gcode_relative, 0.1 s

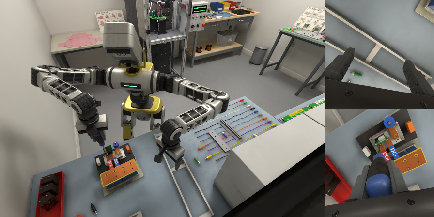R 432 -54 234, 0 0 -100, -34 94 0, 29. L 450 260 167, 0 0 -100, -62 -79 0, 86. Base. Camera 795 281 807, -72 -10 -69, -15 99 0

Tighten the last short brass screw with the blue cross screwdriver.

T1 G91 G1 X0.0 Y0.0 Z0.0 A-0.1 B0.1 C-12.7 S0.4
